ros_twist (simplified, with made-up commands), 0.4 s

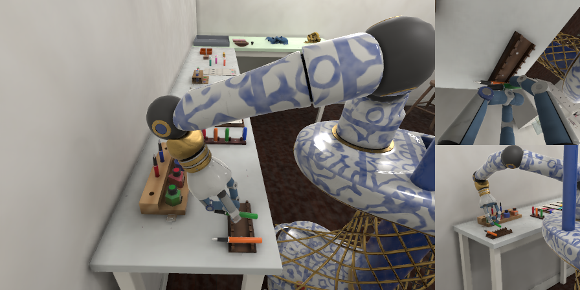R 306 376 64, -43 -15 -89, -80 -38 46, 15, tips 0 20 121, 12 5 147, -12 6 147. Base. Camera 193 695 471, 35 -75 -56, -90 -43 2

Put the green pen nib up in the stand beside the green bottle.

twist: {linear: {x: 0.060, y: 0.004, z: 0.065}, angular: {x: 0.19, y: -0.60, z: -0.10}}
gripper: {position: 0.001}
thumb: {thumb_x: 0.000, thumb_y: 0.000, thumb_z: 0.000}
index: {index_x: 0.000, index_y: 0.000, index_z: 0.000}
middle: {middle_x: 0.000, middle_y: 0.000, middle_z: 0.000}
cmd_vel: {linear: {x: 0.000, y: 0.000}, angular: {z: 0.000}}
